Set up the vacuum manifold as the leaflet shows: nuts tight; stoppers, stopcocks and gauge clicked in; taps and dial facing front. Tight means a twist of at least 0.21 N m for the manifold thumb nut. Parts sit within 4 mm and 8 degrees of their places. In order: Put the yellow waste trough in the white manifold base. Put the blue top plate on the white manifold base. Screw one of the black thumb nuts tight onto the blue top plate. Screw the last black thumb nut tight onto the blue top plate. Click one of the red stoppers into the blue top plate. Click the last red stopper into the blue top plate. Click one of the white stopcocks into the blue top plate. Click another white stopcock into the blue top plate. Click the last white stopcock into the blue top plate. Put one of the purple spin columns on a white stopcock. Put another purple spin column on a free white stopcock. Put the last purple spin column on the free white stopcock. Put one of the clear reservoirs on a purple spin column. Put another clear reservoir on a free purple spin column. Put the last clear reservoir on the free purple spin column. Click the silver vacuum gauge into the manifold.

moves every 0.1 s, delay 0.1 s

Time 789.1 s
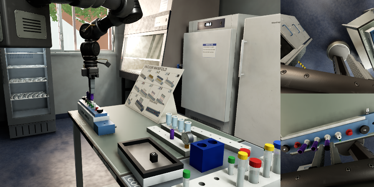C512 R440557522500600500544500410016e489461499 L320484566500600500596500471110e285394516

hold
R500499500500500500509
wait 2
R500500499
R500501499
R500504500
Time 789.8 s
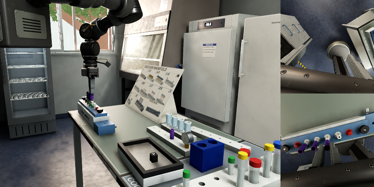C512 R440557522500600500544500410016e489461499 L320484566500600500596500471110e285394516

R500506500
R499506500
R499506500500500500509
R500505500500500500509
R500503500501500500509
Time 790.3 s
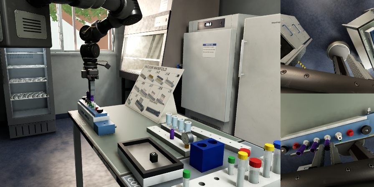C512 R440560522500600499544499410016e488462499 L321484566500600500596500471110e285394516

R500501500
hold
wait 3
R500500500500500500515
R500500500500500500513
hold
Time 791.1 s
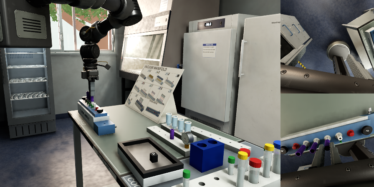C512 R440560522500600500544500410016e488463499 L320484566500600500596500471110e285394516

hold
R501494499
R502483499
R510477492
R524480481
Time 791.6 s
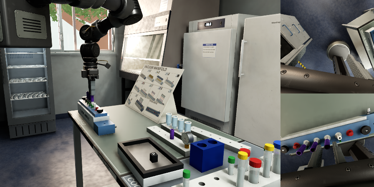C512 R440558522500600500544500410029e489461499 L320484566500600500596500471110e285394516

R538488471499501500504
R546497465
R548503464500501500497e544497465
R547505464
R546504465
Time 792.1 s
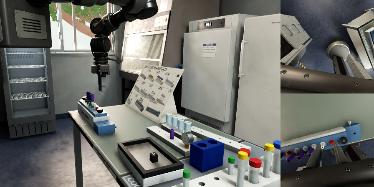C512 R457553509500600500543500410033e507457487 L321484566500600500596500471110e285394516

R546504464
R546505464
R547505463499501500500
R547505463e531501444
R547505464500501500504e527498442
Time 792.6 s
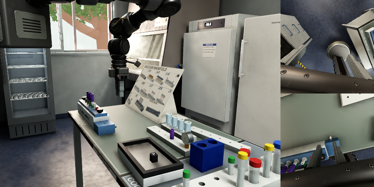C512 R480555491500600500543500410030e526458463 L320484566500600500596500471110e285394516

R547505465
R546504465
R547504464500501500497
R547504464
R547505464
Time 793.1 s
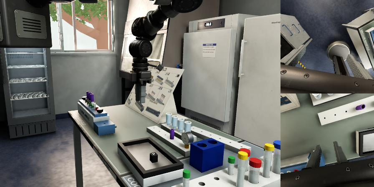C512 R503557474500600500542501409034e537458433 L320484566500600500596500471110e285394516

R546505464
R544509466499501499500
R540516469
R533525475
R523533483500500500505
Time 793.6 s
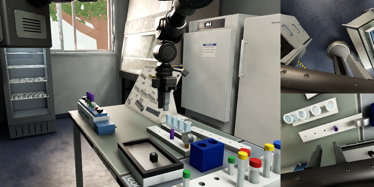C512 R525562457500600500541500409030e538460407 L320483566500600500596500471110e285394516

R514533490
R506527496
R501517499501500499497
R499508500
hold
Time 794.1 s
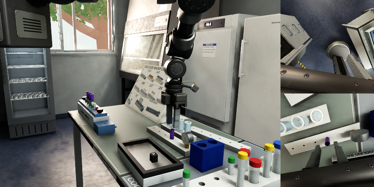C512 R532576452500600499541500409035e538463408 L321484566500600500596500471110e285394516

hold
hold
hold
hold
R500499500500500500505
hold
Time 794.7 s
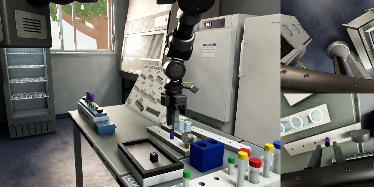C512 R532576452500600500541500409030e538463408 L321484566500600500596500471110e285394516

hold
R500500500500500500497
R500503500
R500509499
R500512499
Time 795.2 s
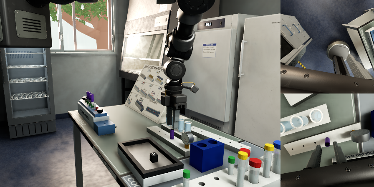C512 R532576452500600500541500409032e538464408 L321484566500600500596500471110e285394516

R500512500
R500509500
hold
R499501500
hold
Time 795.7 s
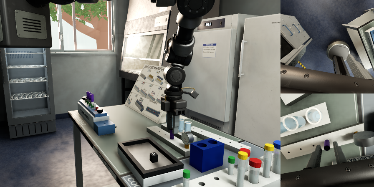C512 R532581451500600500541500409032e538465411 L321484566500600500596500471110e285394516

R500500500500500500477
R500500500
hold
hold
hold
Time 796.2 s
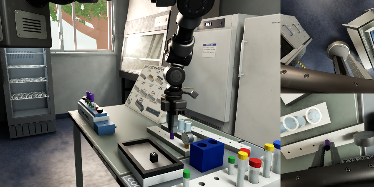C512 R532581451500600500541500409015e538465411 L321484566500600500596500471110e285394516

hold
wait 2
R500488500
R500475500
R498460501
R495451503
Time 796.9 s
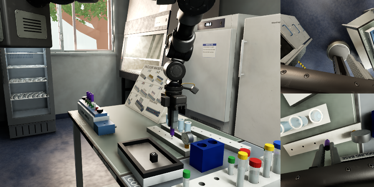C512 R532575452500600500541500409015e538464408 L321484566500600500596500471110e285394516

R487447509
R478451515
R468462523
R460474529
R454486532499501501500
